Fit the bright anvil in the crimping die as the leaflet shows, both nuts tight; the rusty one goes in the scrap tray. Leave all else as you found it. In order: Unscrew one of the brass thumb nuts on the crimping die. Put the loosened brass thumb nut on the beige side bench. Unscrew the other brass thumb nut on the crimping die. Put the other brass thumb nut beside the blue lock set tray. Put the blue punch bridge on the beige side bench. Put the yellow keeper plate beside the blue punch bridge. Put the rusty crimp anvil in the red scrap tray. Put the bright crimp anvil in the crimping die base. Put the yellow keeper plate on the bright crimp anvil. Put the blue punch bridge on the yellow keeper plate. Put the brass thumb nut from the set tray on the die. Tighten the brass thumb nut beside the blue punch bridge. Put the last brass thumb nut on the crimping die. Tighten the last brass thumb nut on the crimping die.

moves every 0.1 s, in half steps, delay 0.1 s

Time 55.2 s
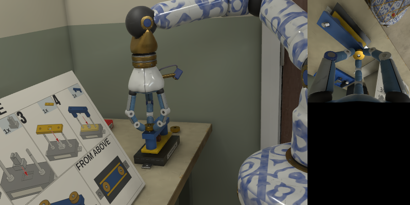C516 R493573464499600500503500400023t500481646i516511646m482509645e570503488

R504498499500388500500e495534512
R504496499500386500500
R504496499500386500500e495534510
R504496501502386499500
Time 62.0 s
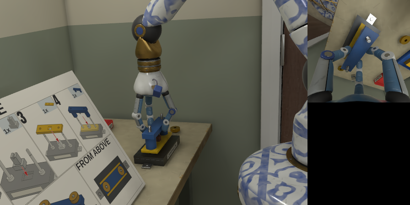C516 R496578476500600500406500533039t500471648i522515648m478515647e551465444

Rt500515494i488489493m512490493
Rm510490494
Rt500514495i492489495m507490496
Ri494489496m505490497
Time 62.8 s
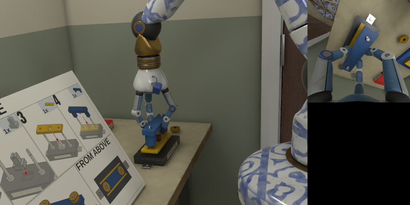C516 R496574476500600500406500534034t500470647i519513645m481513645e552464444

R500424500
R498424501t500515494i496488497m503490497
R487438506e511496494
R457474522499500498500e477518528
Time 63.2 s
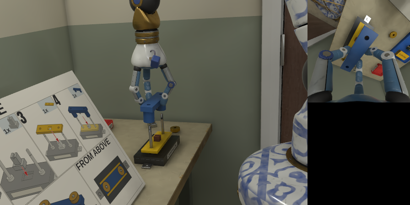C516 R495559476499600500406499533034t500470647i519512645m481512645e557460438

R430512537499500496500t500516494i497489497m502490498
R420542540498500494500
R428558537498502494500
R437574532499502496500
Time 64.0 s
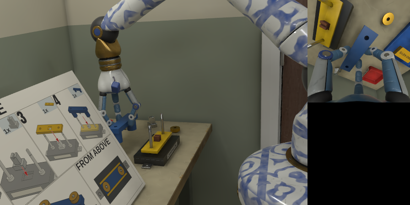C516 R472581488507600497406508534034t500469647i519512645m481511645e534482455

R498540501t500499500i501500500m500501500
Rt500499500i502500500m499501500
R500504500501502502500t500499499i502501500m498501500
Rt500499499i503501500m497501500
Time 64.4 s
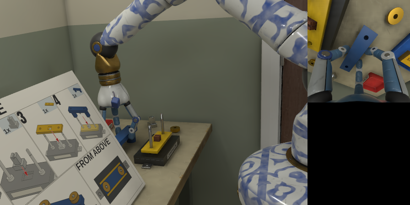C516 R471588489507600498406507534038t500466648i520513645m480513645e531486457

Rt500495499i508504500m492504500
Ri509504501m492504501
Rt500497500m493503501
R502492499t500502500i504502501
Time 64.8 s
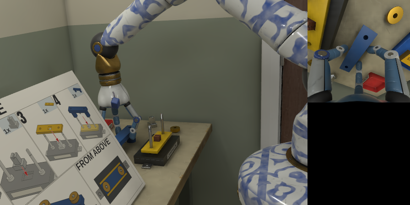C516 R471588489506600498406507534052t500462647i527516646m473516646e531486457

R502468499m497501501
R503442497t500497500i506503500m494503500
R514424491t500494500i508504500m492504500
R531420484t500494500
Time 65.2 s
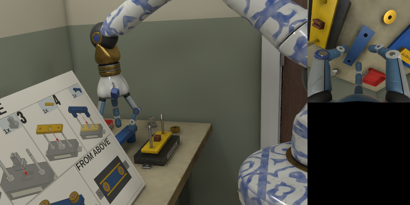C516 R472580488506600498406507534059t500461647i532519646m468519646e533483456

R554430472501500502500
R570448463502498506500i501501500
R583474457502498508500
R580506460502500506500
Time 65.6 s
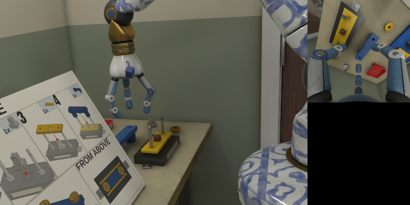C516 R484567482503600500406503534069t500457647i537521646m463521646e544470448

R560550471501500504500e532482490
R534580483
R515586493498500501500
R505572496t500504500i497498500m503499500
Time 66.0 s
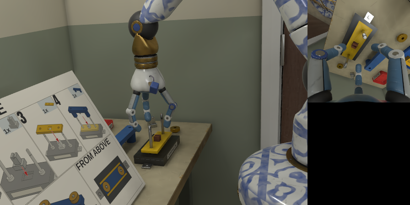C516 R494578477500600501406500533070t500457647i537522646m463521646e552465445

R501552497t500509500i492495500m508496500
R500532500500498500500t500512500i490494500m510495500
R500514500t500505500i490494500m510494500
R499506503501502502500t500502499i499499500m501499500
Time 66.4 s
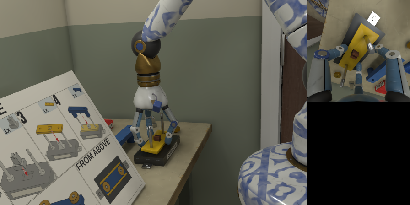C516 R495588476500600500405500532056t500461647i530518647m470518646e547469449

Rt500508497i494495497m504497498
Rt500514496i489492495m509493496
R498500501t500516496i486490494m512491495
Rt500516496i490490496
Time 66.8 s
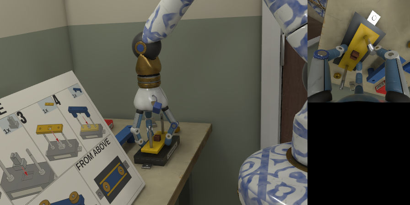C516 R495588476500600500406500534050t500462646i525517645m474517645e547469449

R498490501i495491497m507491497
R498464501t500515496i498491498m503491498
R500436500i499490498m502491498
R500420500
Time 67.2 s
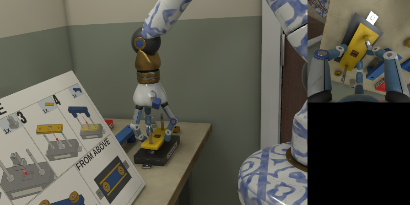C516 R495584476499600500406499534046t500461647i521516644m478515644e549468448

R498418501t500516496i499489498m501490498
R492422502499498498500
R476438512
R442476529499500496500i500489498m500490498
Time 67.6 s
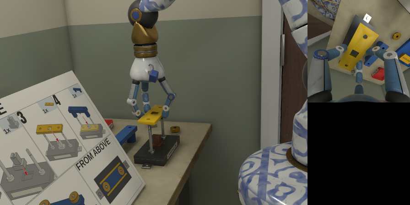C516 R493567477499600500406499533046t500461647i522515644m478515644e554463442

R413516544498500494500
R404546549498500494500
R417560543499500496500i501489499m499489499
R442568529499502496500
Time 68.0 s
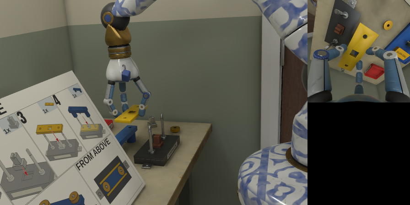C516 R477572486504600498406504533046t500460647i522515644m478515644e542473451

R466562517
R485536507502500499500
hold
R500500500
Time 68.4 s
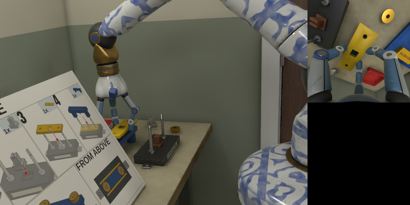C516 R470582489506600498406506534046t500460647i522515645m478515645e532484456

hold
hold
hold
R501510497t500511497i499496499m501496499
R501520497t500503500i500498500m500498500
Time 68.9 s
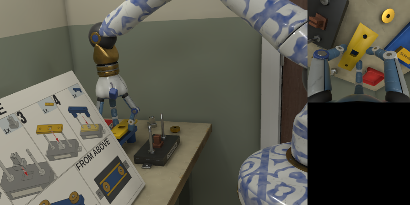C516 R470582489506600498406506534046t500460647i522515645m478515645e532484456

R502516499501502502500t500499500i501500500m499500500
Rt500499500i502500500m498500500
R500498500500502500500t500499500i503501500m497501500
Rt500498500i503501500m497501500
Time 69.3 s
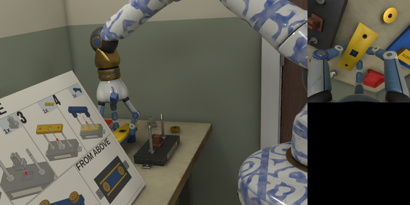C516 R470585489505600499406505535049t500458647i523516645m477516645e532485456

Rt500494500i510504501m490504501
Rt500494499i511505501m489505501
Rt500498499i510504501m490504501
Rt500502500
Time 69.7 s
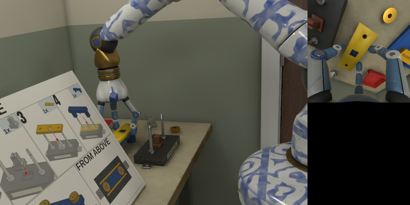C516 R470584489505600498406505535064t500453647i531519646m469519646e532485456

R502482499t500504500
R502452499t500501500i500500501m500500501
R517430493t500505500i495497501m505497501
R538420482t500510500i490494500m510494500
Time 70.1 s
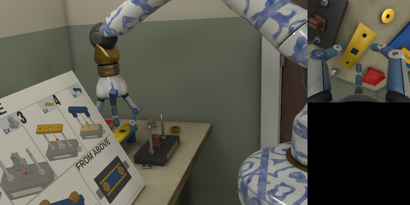C516 R470580489505600498406505535070t500455647i536521646m464521646e533483455

R545436477503508503500t500512500i489494500m511494500e554442472
R536464482507522508500t500512500i490494500m510494500
R527486487508530512500t500511500i495497500m505497500
R522492489509532514500t500505500i496498500m504498500
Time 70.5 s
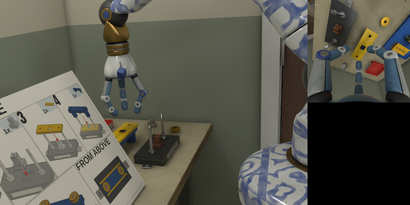C516 R478567485501600501409501542045t500467647i525515647m475515647e543471449

R522492489509534516500i498498499m502499499
R522494489508534518500t500504498i492495497m508495497
R522496491508532518500t500501500i499499500m501499500
R522496491505532517500t500506499i494496498m506496498
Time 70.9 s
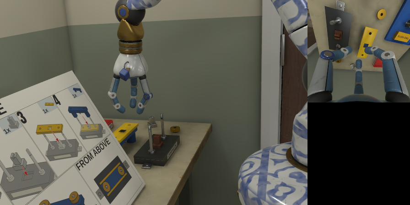C516 R482566483490599509423487562033t500474646i521512646m480512646e550464442

R522496489505532517500t500500501i503502501m497502501
R522498489504532520500
R522498489504532520500
R522500489502530520500
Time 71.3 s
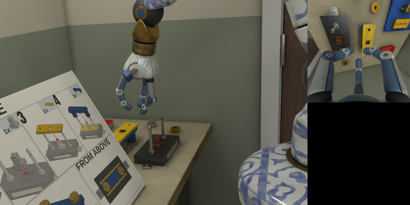C516 R486565481480597517442475577030t500476646i520511646m480512646e557459435

R522502489503530522500
R522502491501532523500
R522504489501530523500
R520508490499530523500
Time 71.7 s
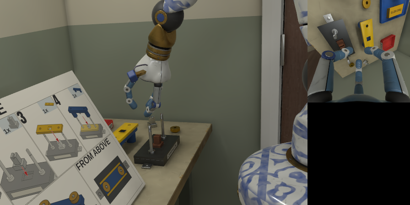C516 R491565479469592524466466587033t500475647i521512646m479513646e562456428

R526522488498524520500
R535546485498518515500t500501500
R531566486500510508500t500505500i496498500m503498500
R516578491t500505500
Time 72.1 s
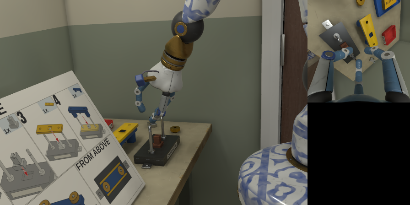C516 R496571476461587530487463592033t500475647i521512646m479513646e564455425

R506572498t500505500i496498500m503498500
R503552501t500505500i496498500m504498500
R502526499t500501500i496498500m504498500
R502510499i496498500m504498500
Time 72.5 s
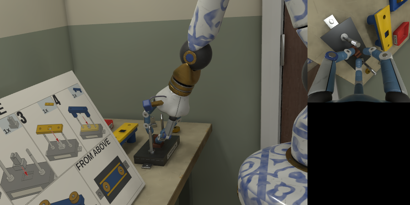C516 R498585475460586530489463592024t500481647i517510646m482510646e554459431

Rt500498500i496497500m504498500
Ri501500500m504498500
Ri501500500m502499500
Rt500505499i492495496m506496497
Rt500510496i484491492m513492492
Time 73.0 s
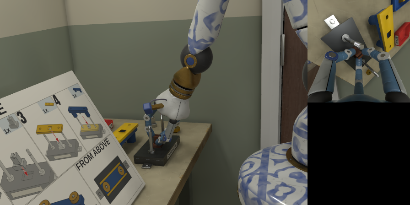C516 R498586475460586530489463592018t500482646i515509647m486509647e553459431

Rt500514493i480489488m517489488
Ri483490490
R499480503
R499448504m516489490
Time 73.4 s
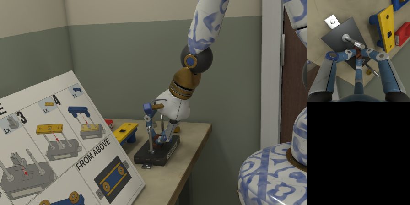C516 R498586475460586530489463592013t500484645i512507646m488508645e553459431

R486424517i486491491
R468420533
R445438553
R431466568497504499500
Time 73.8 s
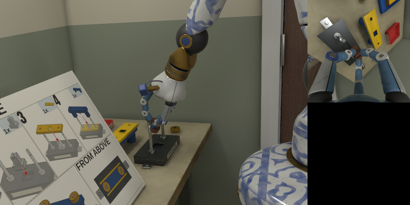C516 R495573478460586531489463592013t500484645i511506645m488507646e562456428

R423490576494508500500
R422502579489514499500
R422508579489518499500m516488490e441546567
R422510577489518499500e438554563
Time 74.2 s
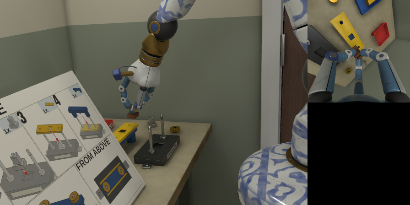C516 R480569494463589528494467594013t500484645i511506645m488507646e553461438

R424512578489518499500e436562558
R422516579489518499500e433570555
R422518577491520499500e433580553
R422520577491520499500
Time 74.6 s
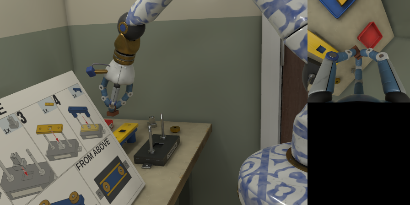C516 R464572511469592525507476597013t500484645i511506645m487507646e540475451

R429522573492518500500i487492492m515487489
R439524561494516500500
R459518538496510501500
R482508516
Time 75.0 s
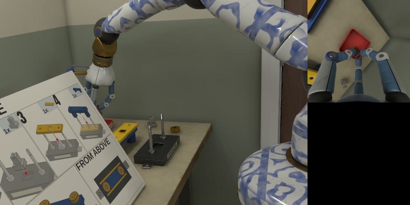C516 R450577526474594522519483597013t500484645i511506645m487507646e526496461

hold
hold
hold
hold
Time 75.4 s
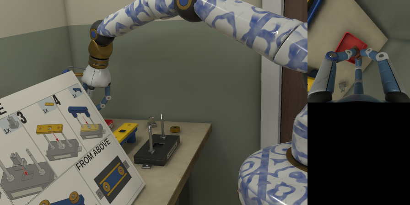C516 R447578528474594522521483596013t500484645i511506645m487507646e525500463

R500502500
R501524502502500499500
R499546503t499514493i488493493m515486489
R499546503
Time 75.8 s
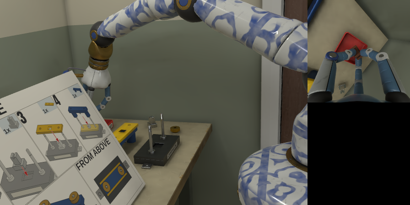C516 R447580528474594523521483596013t500484645i511506645m487507646e524501463

R500532500499500498500t499511495i491494495m512490492
R502514499t500504499i497498499m504496498
R500504500t500499500i501500500m500501500
Ri501501500m499501500
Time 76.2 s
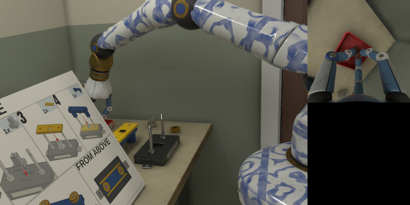C516 R447587528475594523521482596014t500483646i511506645m487507646e523505463

Rt500499499i501501499m499501499
Rt500498499i502501499m498501499
Rt500497500i503502500m497501500
hold
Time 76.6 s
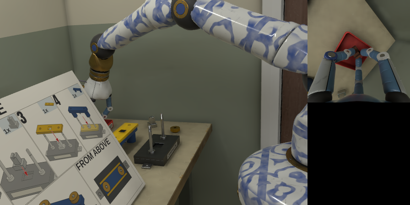C516 R447587528475594523521482596018t500481645i513507645m485509646e523505463

R500482500i505503501m497502501
R500454500i504503501
R516434499t500497501i506504501m496503501
R539430498
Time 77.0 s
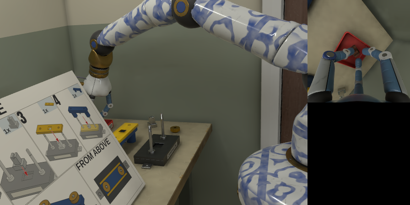C516 R447583528475594523521482596025t500479646i517509646m482510646e523503463

R567450500499500496500t500497501
R589482502494500489500
R601506502492500482500
R603518501490498476500
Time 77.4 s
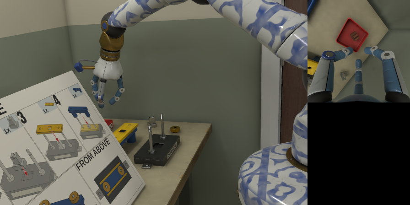C516 R460573528477595522520483596033t500476647i521512646m479512647e532490461

R603524501490498474500
R603528501487498473500
R593528502488500474500
R576530501491500478500
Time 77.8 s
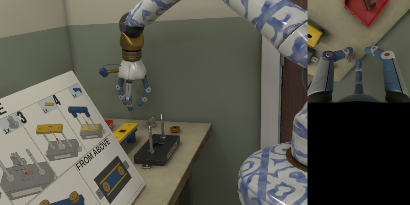C516 R482578528494599515516486598033t500475647i522512646m479512647e537485462

R551524501493500485500
R521510500
hold
R500500500
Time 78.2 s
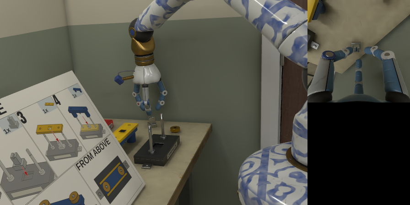C516 R494582528504599510515490598033t500475647i522512646m479512647e538486464

hold
R500500500
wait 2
R500504500t500501500m501499500
R503520497t500505500i496498500m505497500
R505538496
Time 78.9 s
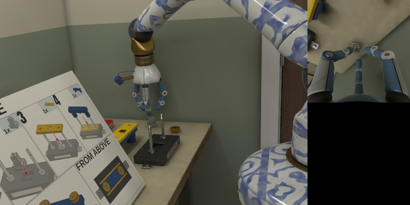C516 R494582528504599510515490598033t500476647i522512646m479512647e538486464

R503538497499500498500t500505500i496498500m505497500
R500528500t500505500i496498500m505497500
R500514500t500505500i496498500m505497500
R502506499t500500499i496498500m505497499
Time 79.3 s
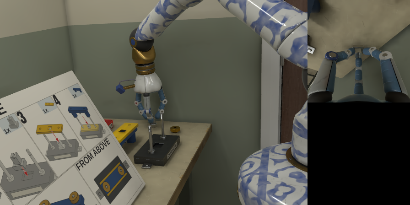C516 R494590527505599510515490598021t500482647i517510646m485509647e537489465

Ri496498500m505497499
R500500500t500501500i499499500m501499500
Rt500507499i494496497m506497497
Rt500510496i490494494m510495494
